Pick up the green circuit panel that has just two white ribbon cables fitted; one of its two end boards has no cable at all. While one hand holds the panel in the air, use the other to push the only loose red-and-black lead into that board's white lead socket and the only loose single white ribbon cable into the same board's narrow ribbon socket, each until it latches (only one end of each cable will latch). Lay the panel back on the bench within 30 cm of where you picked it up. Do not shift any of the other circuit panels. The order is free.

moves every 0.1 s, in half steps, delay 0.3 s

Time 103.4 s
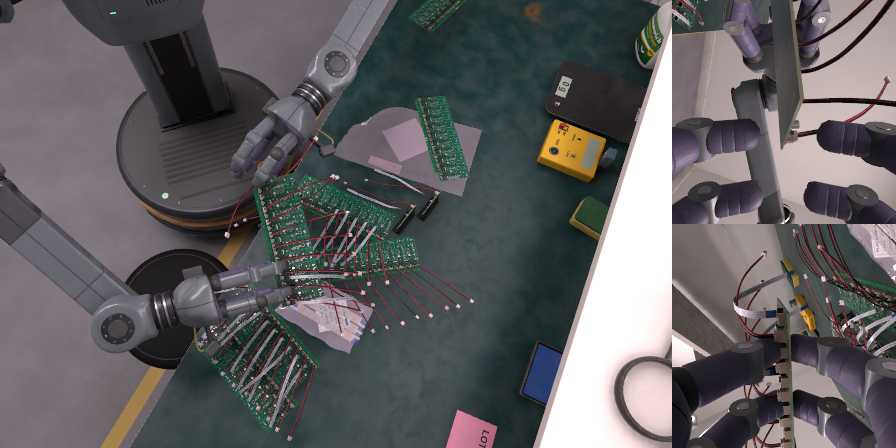C567 R480709312594514532475590535000t523494674i522509675m478510674r478494674e345667364 L463693349443511419518405474032t522528656i522476656m478477656r478523656e539682503

hold
L514498519t500494500i500505500m500505500r500495500
R496498499 L526494537498502499500
R469492496e471502500 L524494536495506494500t500494500i500505500r500495500
R441488491e442512499 L520496524490510490500t500496500i500505500m500505500r500496500
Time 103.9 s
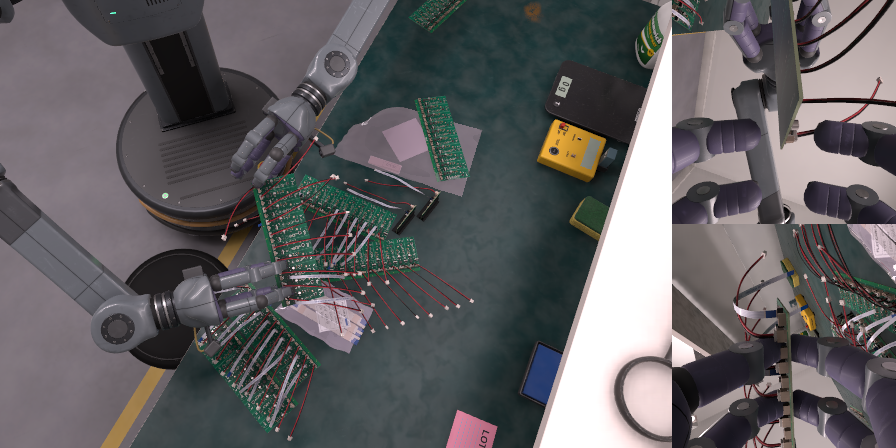C567 R480710312594514532475590535000t523494674i522509675m478510674r478494674e345667364 L464693351443511419518405474029t522525656i522477656m478477656r478522656e539681505

R425490485e431518501 L515500510483514486500t500497500
R424490487e437518503 L511502502478518483500t500497500
R427488489e445506506 L510504500476520481500t500499499i500503499m500503499r500497499
R429488488 L509504497476520481500t500493496i500512494m500512494r500487494
R429488488 L507502493480520479500t500498499i500503499m500503499r500497499
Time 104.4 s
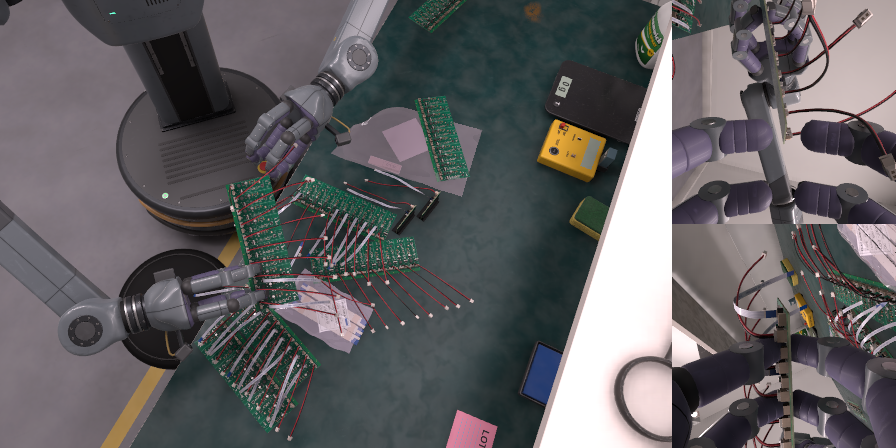C567 R464707310594514531475590535000t523494674i522509675m478510674r478494674e331670365 L469692356435508424505401485015t522518656i522484656m478484656r478516656e538675510

R426488488 L505502489481520478500t500500501i500497501m500497501r500503501
R426488488t499539472r500549460 L502502487483520476500r500507503
R427488489 L500504486484520474500i500495502m500495502
R429488488 L502504482486520474500
R429488488 L501506481486520474500
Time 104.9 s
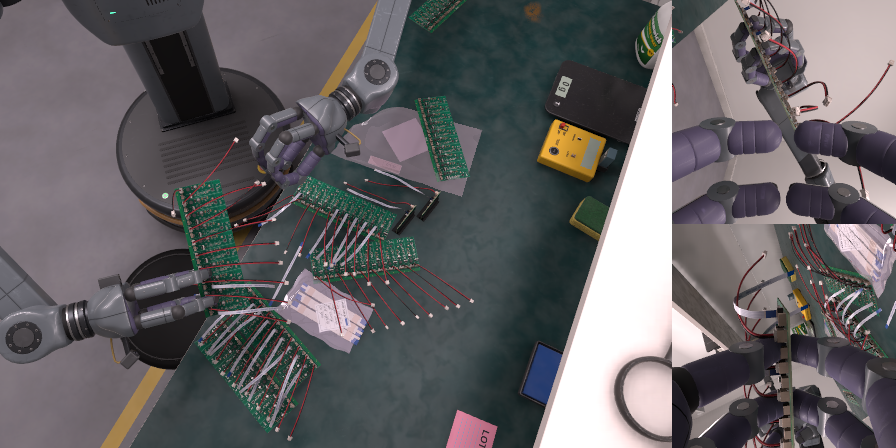C567 R444704306594514531475590535000t523494674i522509675m478510674r478494674e317669368 L471693355423509436484402506010t522516655i522486655m478486655r478514655e539684502

R429488488 L500508478489520470500
R429488488 L501510477491518470500
R427488486 L501508477491518470500
R432488490 L501508477493518468500
R460492495 L501512477495516468500
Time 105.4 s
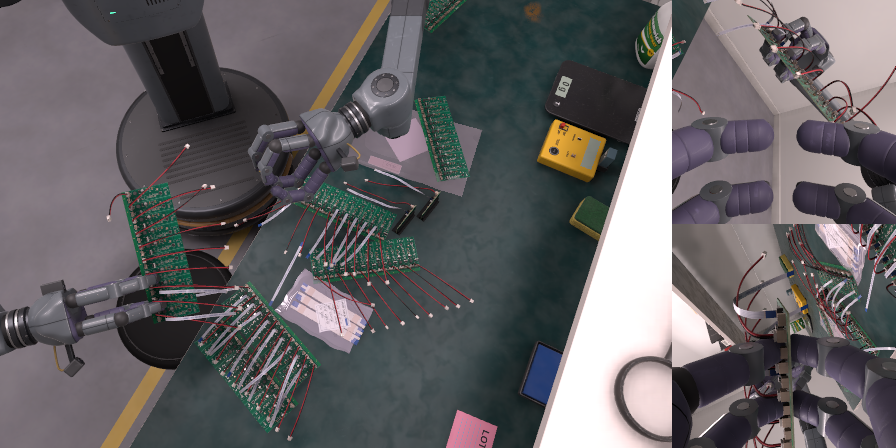C567 R424701303594514531475590535000t522493675i522509675m478510674r478494674e306669371 L471696349417524450461411523013t522516656i522484656m478484656r478516655e539691488

L502514475495514468500
R502500501 L505516475496514466500
L504516476498514467500
L500516476499512466500
L499518473500510464500
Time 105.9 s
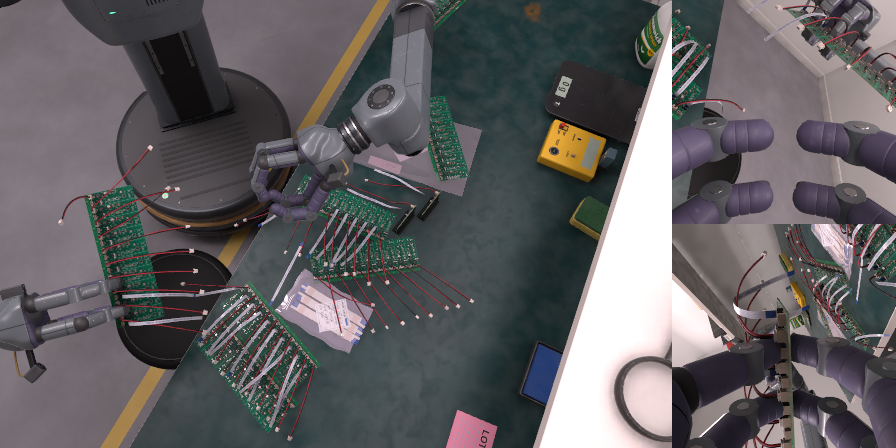C567 R415699301594514532475590535000t522493675i522509675m478510674r478494674e303669373 L472700343421546461441428535013t522516656i522484656m478484656r478516655e537691472

R500500500 L503520471500508464500
L504524469502508465500
L504524469503506463500
L501524470503506463500
L501526470503504463500
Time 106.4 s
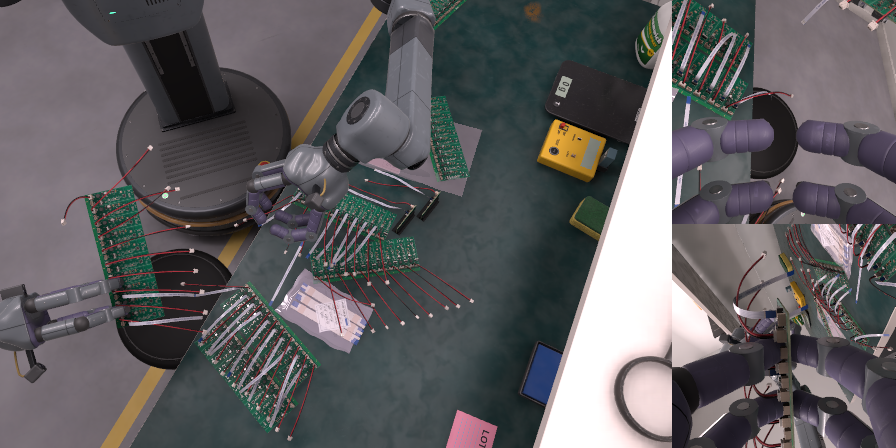C567 R415699301594514532475590535000t522493675i522509675m478510674r478494674e303669373 L473707335436570469424450542013t522516656i522484656m478484656r478516655e534686457

L501528470505502465500
L501528470506500463500
L500528471506500463500
L499530473505498465500
L500532476506498466500
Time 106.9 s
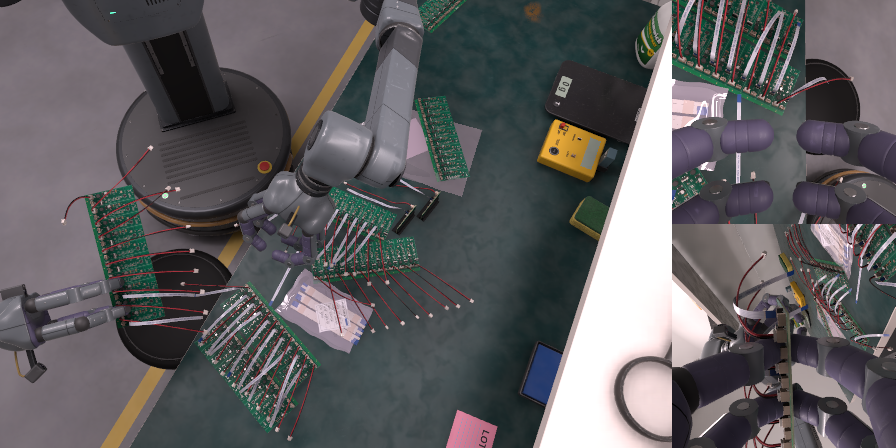C567 R415699301594514532475590535000t522493675i522509675m478510674r478494674e303669373 L475716327463589474413476543013t522516656i522484656m478484656r478516655e528680443

L502536479508498471500
L500542486507498478500
L500548493507500486500
L499552497508500491500
L498556499511500495500
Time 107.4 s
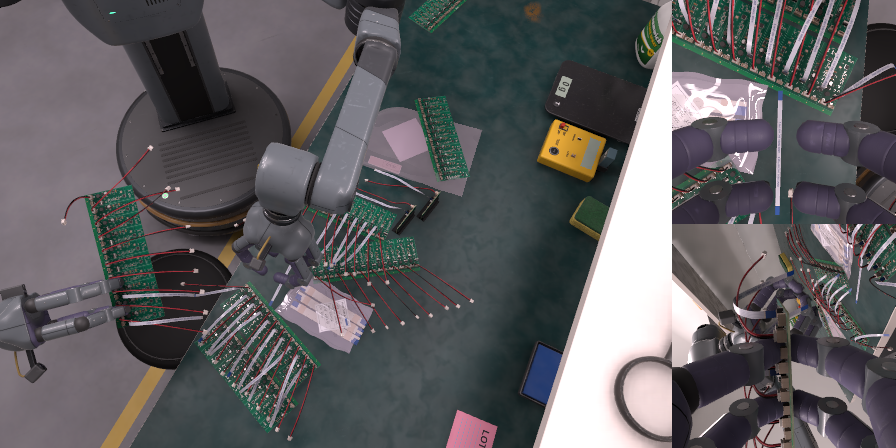C567 R415699301594514532475590535000t522493675i522509675m478510674r478494674e303669373 L476726321489598481409498541013t522516656i522484656m478484656r478516655e520675432

L498556499509500497500
L498556499511500495500
L500552500509500494500
L499530502
hold
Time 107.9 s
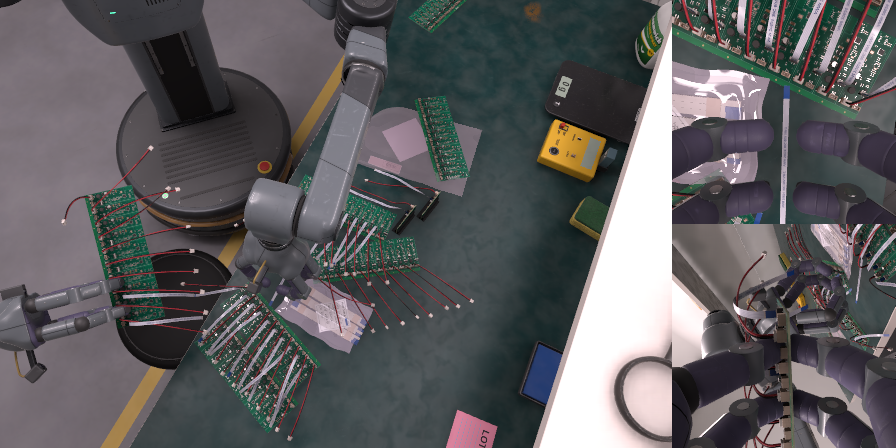C567 R415699301594514532475590535000t522493675i522509675m478510674r478494674e303669373 L476742320495599491409500542013t522516656i522484656m478484656r478516655e515679426

L502500501500500500500
hold
hold
hold
hold
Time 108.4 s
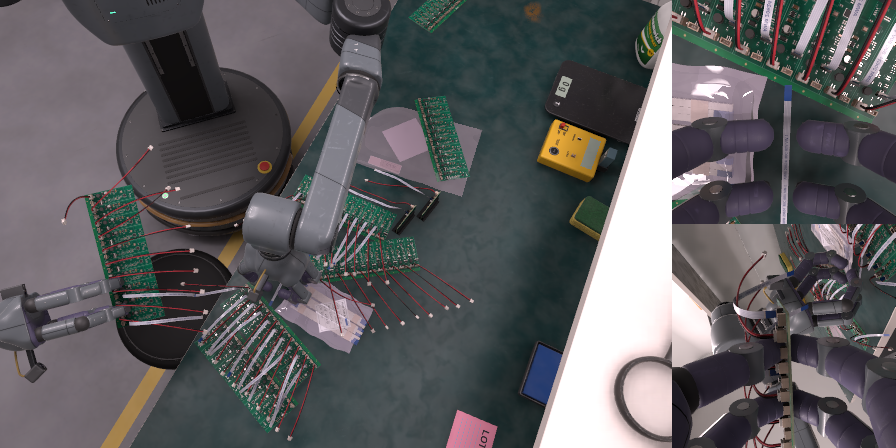C567 R415699301594514532475590535000t522493675i522509675m478510674r478494674e303669373 L476746321497600493409500542013t522516656i522484656m478484656r478516655e513680425

L504502515503500499500
L511504530
L515506535503500499500
L516506533504500498500
L513504531
L511502530
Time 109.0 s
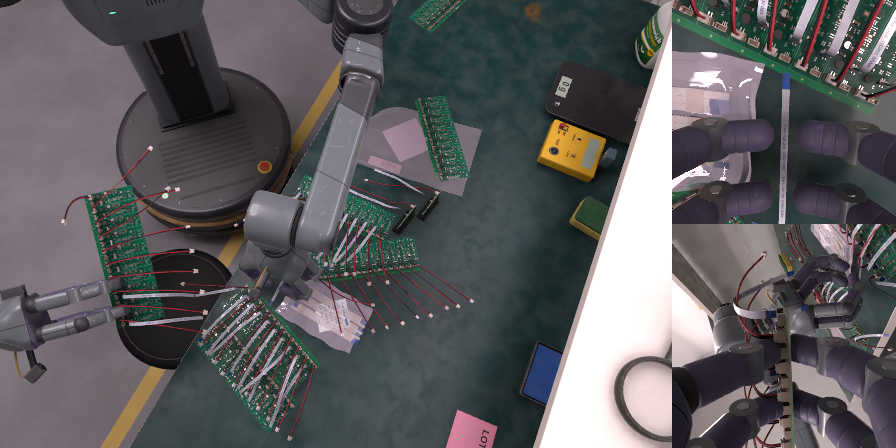C567 R415699301594514532475590535000t522493675i522509675m478510674r478494674e303669373 L477746325497600494409500542013t522516656i522484656m478484656r478516655e517680429

L512502528e520494524
L514502526
L512500525
L510504521
L505506513
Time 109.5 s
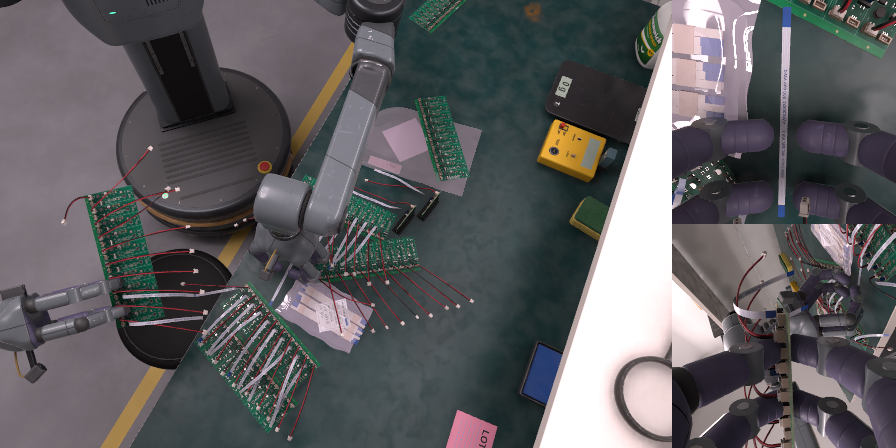C567 R415699301594514532475590535000t522493675i522509675m478510674r478494674e303669373 L481747333498600495409501542013t522516656i522484656m478484656r478516655e522680435

L503510507
L501512503
L500510500
hold
L500504500
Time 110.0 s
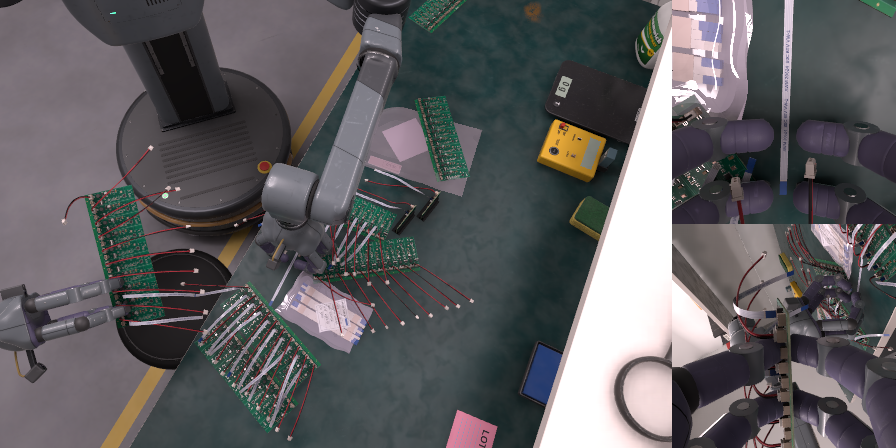C567 R415699301594514532475590535000t522493675i522509675m478510674r478494674e303669373 L483749337498600495409500542013t522516656i522484656m478484656r478516655e524680438

Lm500500501r500500501
hold
Lt500495500i500504500m500503501r500497501
Lm500504501r500496501
Lt500495500i500505500m500504500r500495500
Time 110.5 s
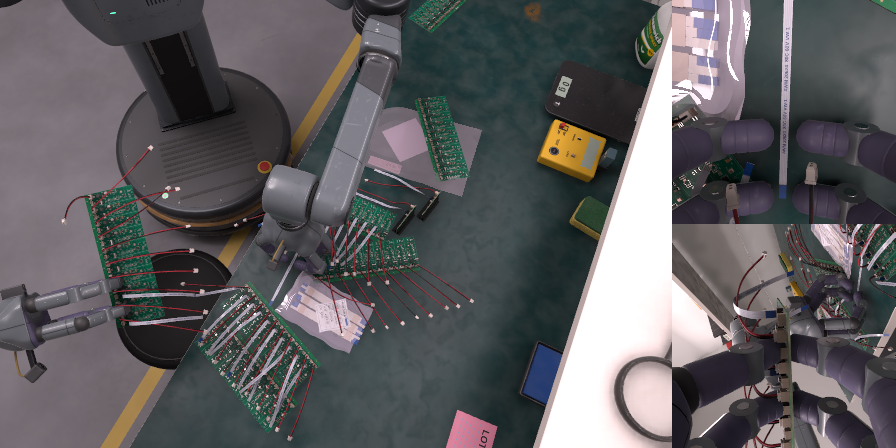C567 R415699301594514532475590535000t522493675i522509675m478510674r478494674e303669373 L483750337498600496409500542013t522516656i522484656m478484655r478516655e524680438

Lt500496500i500505500m500505500r500495500
Lt500497500i500505500m500505500r500495500
Lt500497500i500505500r500495500
Lt500496500i500504500m500505500
Lt500500499i500502499m500502499r500499499
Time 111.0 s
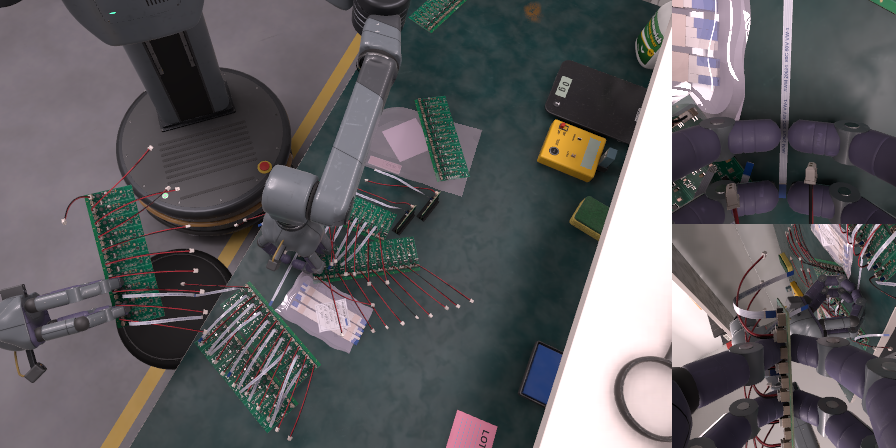C567 R415699301594514532475590535000t522493675i522509675m478510674r478494674e303669373 L483750337498600496409500542001t522510656i522490656m478489655r478511655e524680438

Li500502498r500498498
hold
Lt500499499
Lm500502499
L500498500499502502500
